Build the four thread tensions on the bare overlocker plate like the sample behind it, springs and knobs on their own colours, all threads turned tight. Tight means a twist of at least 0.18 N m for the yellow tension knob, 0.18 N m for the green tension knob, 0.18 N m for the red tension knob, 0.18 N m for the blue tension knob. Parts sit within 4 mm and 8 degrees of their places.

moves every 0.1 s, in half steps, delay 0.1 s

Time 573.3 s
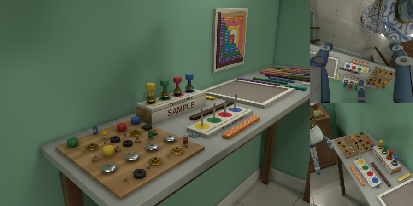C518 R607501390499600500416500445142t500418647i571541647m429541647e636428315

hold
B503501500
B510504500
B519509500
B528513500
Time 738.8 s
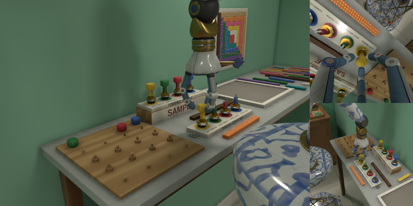C518 R531559418500600501443501418038t500473646i524514647m477514647e566436377

R500500500500388500500
R501502498499388502500e514502512
R501504498499390502500t500503500i496498500m503498500
R500504500500402500500t500508500i492495500m508495500
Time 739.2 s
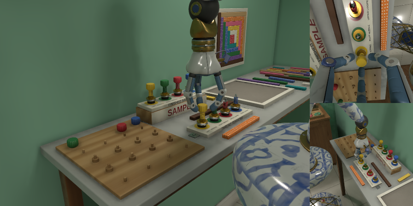C518 R531559418500600500520500402038t500473646i524514647m477514647e570436380

R502504501500422500500t500511500i489493500m510494500e529510524
R500502500500454500500t500502499i496497498m503498498
Rt500508496i488493493m511494494
Rt500516492i480488487m521489487
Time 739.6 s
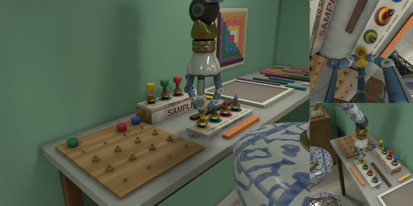C518 R531560418500600500569501428023t500480647i516510647m483510647e574438383

Rt500514494i483490490m519490490
R500498500500508500500e505502503
R500498500500536500500e507502504
R500498500500566500500
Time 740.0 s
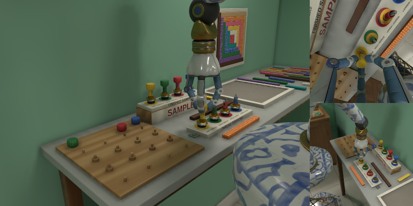C518 R531560418500600501568501427020t500482645i516509646m484509646e574438384

R500498500500590500500m517490490
R500498500500606500500t500513493i481491489m518489489
R500498500500612500500t500515492i479490487m520488487
R500498500500612500500t500517491i476488485m523486485
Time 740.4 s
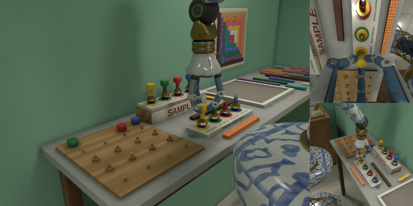C518 R531560418500600500516500401020t500482645i516508646m484509646e572437382

R500496500500612500500t500518491m524485484
R500496500501614498500i476488485
R500496500501614498500
R500496500502612501500
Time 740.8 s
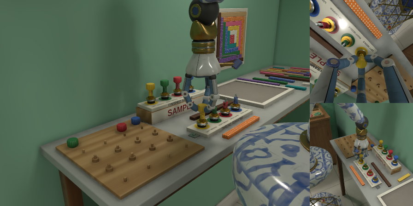C518 R531561418500600500440500420019t500482645i515508646m484509646e568436379

R500496500502612501500
R500496500500612500500
R500496500500614500500
R500496500501614498500
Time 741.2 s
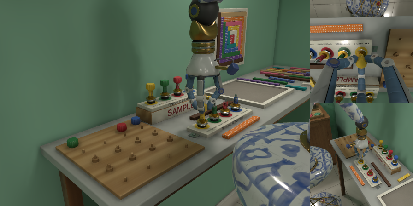C518 R531561418500600499400500499019t500482645i516508646m485509646e563436376

R500496500501612498500
R500496500502612501500
R502496501502612501500
R502496501500612500500i475489485
